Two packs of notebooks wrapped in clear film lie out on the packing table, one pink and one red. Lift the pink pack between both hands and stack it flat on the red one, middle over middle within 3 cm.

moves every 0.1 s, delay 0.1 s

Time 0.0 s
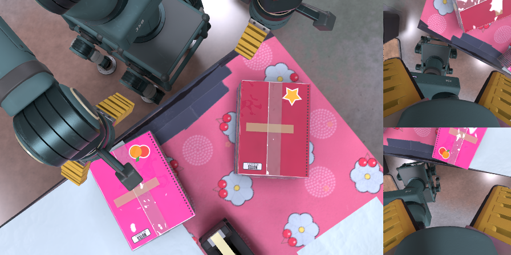C584 R463653256500600500445500417087e411602323 L531672310500600500445500417087e512607391

hold
R499503497501501499500 L496502495497502500500
R498509493503502497500 L490505487494504500500
R497515487504504494500 L483508479490507500500
R496518484505505492500 L479510473487509500500
R496521483506506492500 L476512471484511500500
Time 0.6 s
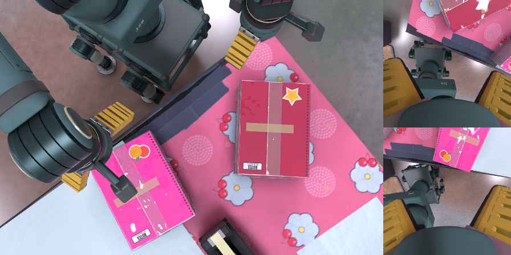C584 R462657252506600504442507419087e411602321 L526674303500599490439492421087e512607390

R496522482506506492500 L475512470484511500500
R496522482506506491500 L475513469484511500500
R496522483506506491500 L475513469484511500500
R496523484506506491500 L476514470483511500500
R497523484506506492500 L477513470483511500500
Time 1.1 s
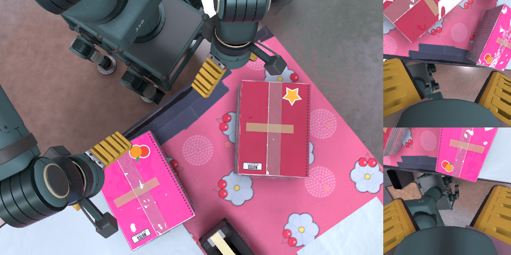C584 R460669243522597514436525427087e415604313 L513681287495593463425472440087e512608386

R497523485505506492500 L477514470484510501500
R497524485506506492500 L476515470484511501500
R496524486506506491500 L476516471484511500500
R497524486506506491500 L477516471484511500500
R497524487506506492500 L478516471484510500500
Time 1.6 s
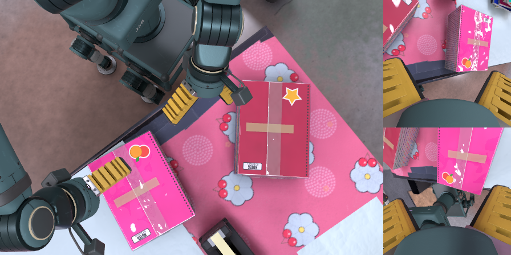C584 R458681236538590521434543438087e418607303 L501689272485579440416458466087e514613378

R498525487506506492500 L478518471484510500500
R497525488505506492500 L478519472484511500500
R497525489505506491500 L478520473484511500500
R498525490506506491500 L479520473484511500500
R498524490506505492500 L481520475484510501500
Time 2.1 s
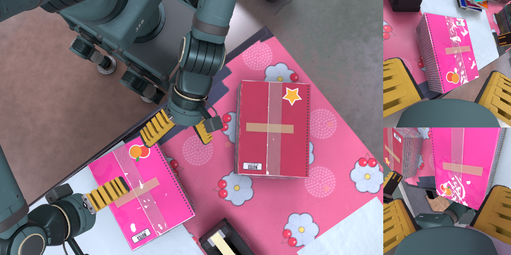C584 R457694229554580526436559451087e421613291 L489698257472559424412453496087e521624365

R498521492505504494500 L485518479487508501500
R499516495503504495500 L488515485490507500500
R499509498502503497500 L492509491493504500500
hold
L500501500
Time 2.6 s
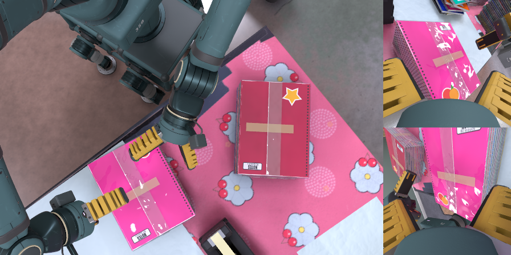C584 R456703226563573527438568460087e422619283 L482706248463545418413454514087e528640355

R500500500
hold
hold
R499510500 L498510499500501500500
R498520500 L496521498
R500530500 L494530496
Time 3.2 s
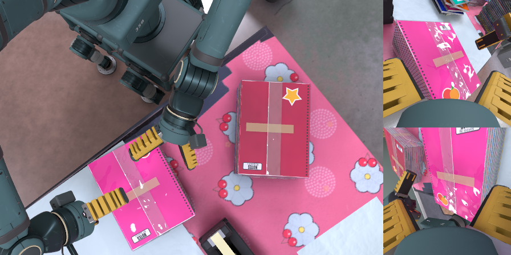C584 R456704226563573527438568460087e422620282 L482707248463544419413454515087e528641354

R504533502 L492533495
R508528505 L489527495
R512519506 L488519494
R512509507 L488509494
R511503506 L489504495
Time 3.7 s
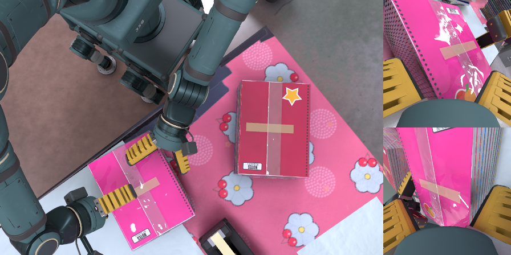C584 R459718228563573527438568460087e423625276 L477721246462544419413454515087e525649347

R510500505 L491500495
R509500505 L491500495
R512499507 L487498494
R515497508501499498500 L484496493
R516492509 L484492493
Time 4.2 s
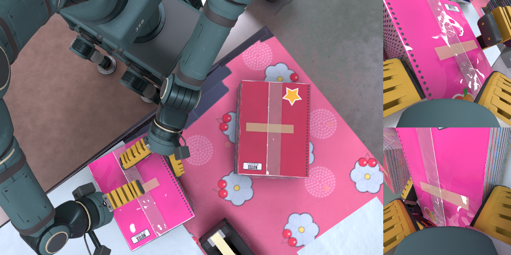C584 R462719229561575525437566459087e424624277 L475722244464546419412454513087e521648344

R515486509 L484485494
R515479509 L483476494
R514475509 L483471495
R514474509 L483470495
R514477509 L483474495
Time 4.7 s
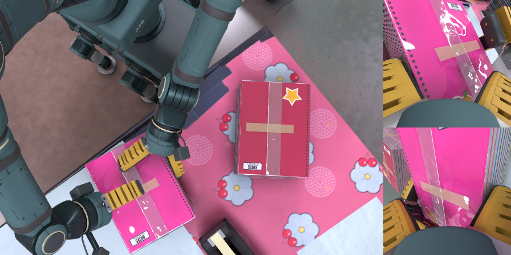C584 R462712229561576524436564458087e423620282 L475715243465547419412454511087e519643346

R514485508 L483482495
L483490495
hold
hold
hold
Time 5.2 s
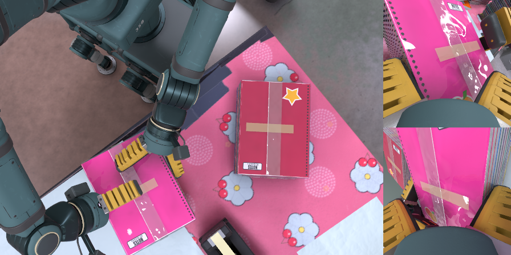C584 R462706229561576524436564459087e423618285 L475709243466547419412454511087e518640348

R516489510 L485486496
R519479511504499496500 L488475497
R524469513503500496500 L493465500497506501500
R529466516503502496500 L499462502497508501500
R541470521503504496500 L511467507497510501500
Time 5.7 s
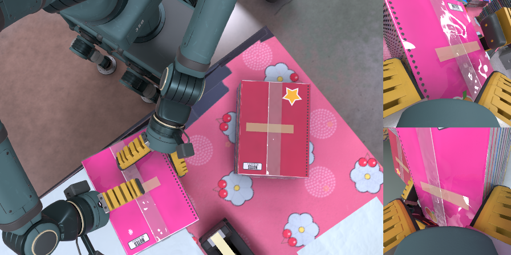C584 R465697231561576523435565460087e422615289 L478701245464547419412454512087e521637352

R552477526503506496500 L522474512498512501500
R560487530503507496500 L531484516498514501500
R563494532502508495500 L535491517497515502500
R565498532502509495500 L537495518497516502500
R564498532502509496500 L535496519498516502500
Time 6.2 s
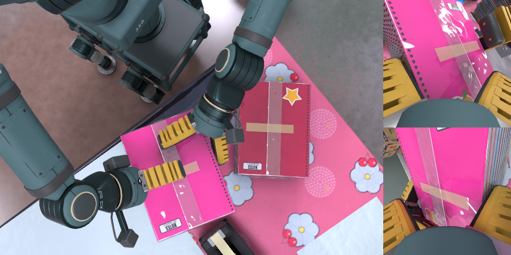C584 R485689241564575514430565470087e422609298 L500693253454547425414454524087e546648366

R564497532502509496500 L535496519498516502500
R563497532502509496500 L534497519498516502500e524550514
R563498531501510496500 L534497519498516502500
R564498532501510496500 L535498520498517503500
R564497531501510495500 L534498520498517503500
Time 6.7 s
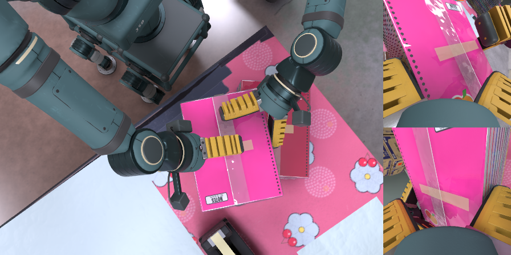C584 R511690254565576502426565484087e425607301 L528692264441547434420455540087e563670380

R561498528501510495500 L531499518499516502500
R555499525500509496500 L525501515499515502500
R550501522500507496500 L518504513499514503500
R541504517500506496500 L509508510499512503500
R533507512500505496500 L500511506499510503500
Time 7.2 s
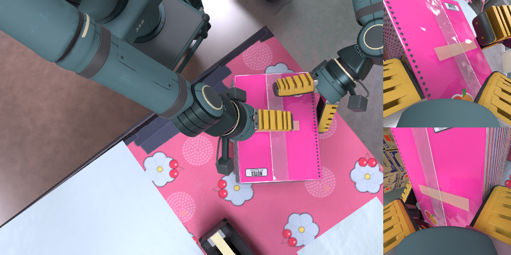C584 R532692265565576494424565494087e437608300 L550694273432547444427455551087e566679383

R523507507 L490511502499509503500
R517506504 L483509499
R514505502 L480508498499507502500
R513504502 L480507499
R514501502 L480504499e498511494
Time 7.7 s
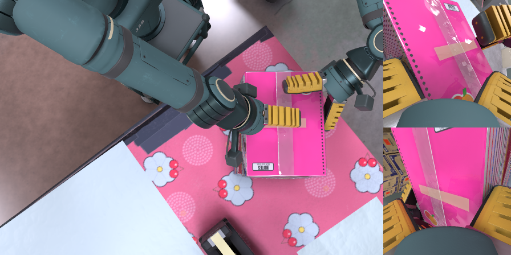C584 R537697268565576491424565498087e443609298 L555700275430547446429455554087e566683382

R514501502499500495500
hold
hold
R509500502 L487502497
R504500503 L492502497
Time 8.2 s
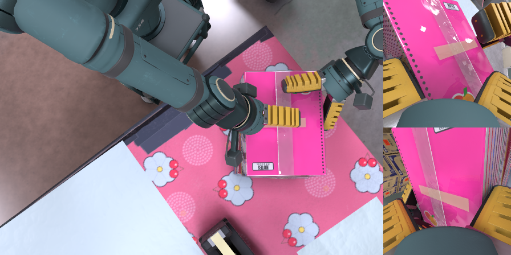C584 R537698268564576491423564498087e444609298 L555700276430547446429456554087e566684383

R498500502 L498502497
R494499501 L504501498
R488494501 L511496498
R484486501 L516487499
R484476501 L516476500
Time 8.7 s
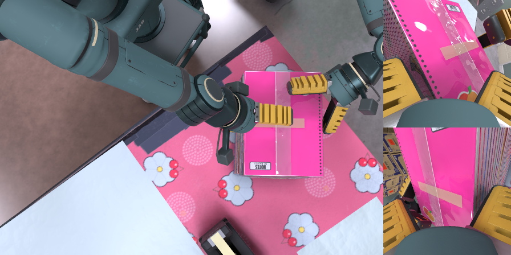C584 R534697268567573491426567497087e438609297 L557700274426545450433454558087e564685378

R487468501 L513468500
R491464500 L510465500
R493465500 L508465500
R494471500 L506470499
R496477500 L503477499
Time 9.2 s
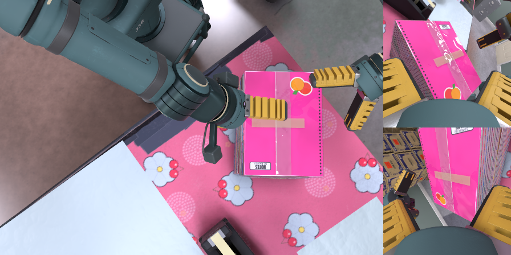C584 R527680269568573491427568497087e428605306 L564683274426545450433454558087e560676372

R498487500 L502488500
L501496500
L501500500
hold
hold
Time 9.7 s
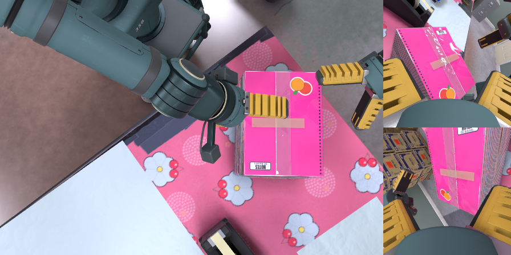C584 R526675269568573491427568497087e424604308 L565678274426545450433454558087e558673370

hold
hold
hold
hold
hold
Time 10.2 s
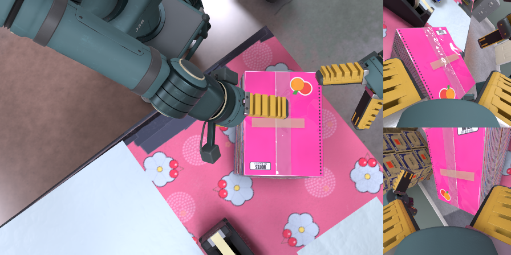C584 R526675269568573491427568497087e424604308 L565678274426545450433454558087e558673370

hold
hold
hold
hold
hold
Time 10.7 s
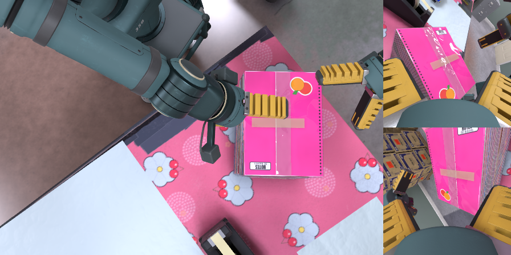C584 R526675269568573491427568497087e424604308 L565678274426545450433454558087e558673370

done
